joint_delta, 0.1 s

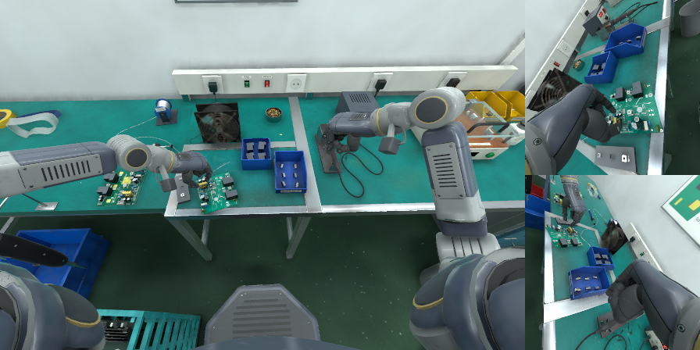R joints 58 53 -51 105 74 -89 -22, 476 -203 192, 8 11 -99, 64 76 13, 0, tips 21 44 80, 17 46 124, 6 43 74, -10 40 66, -22 39 60. L joints 56 97 -117 102 102 -26 -17, 470 175 68, 0 0 -100, -62 78 0, 11, tips 14 -29 124, 15 -66 126, 6 -43 74, -10 -40 64, -22 -39 57. Torso joints 504. Base. Head -2 54. Camera 106 -3 605, 58 -2 -81, -4 -100 0

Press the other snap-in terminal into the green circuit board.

R499501500500500500501500t500500500i499502500m500500500r500500501l500500501 L505529475536347537735501t500500500i500500500m500500500r500500502l500500501 B500500500
